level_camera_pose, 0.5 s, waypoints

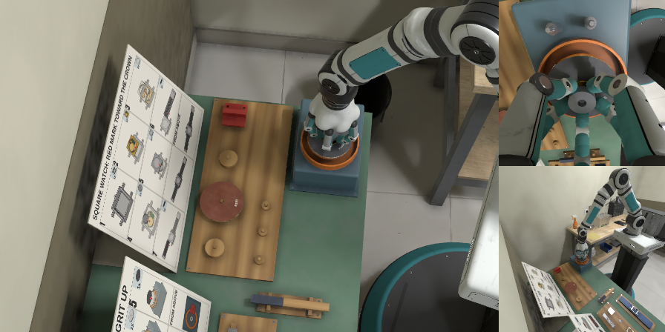R 158 1637 858, 0 100 0, 36 0 -93, 31, tips 0 -23 147, 22 -7 148, 14 19 147, -14 20 147, -22 -6 148. Base. Camera 1778, -1 90 43, 100 1 0
R539909464500600500536500407031t500500500i500500500m500500500r500500500l500500500 B500500500

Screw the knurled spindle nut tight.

R539910464500600500439500420013t500514491i481507487m488484488r512482488l521506487
